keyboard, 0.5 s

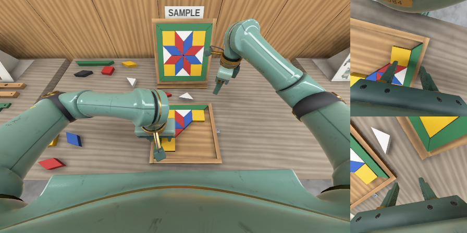R 191 398 372, -2 100 0, 37 1 93, 52. L -55 416 137, 0 100 1, -100 0 -1, 56. Base. Camera 484, 0 88 48, 100 0 0

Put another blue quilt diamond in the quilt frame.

L> a105 r13 w36 e1
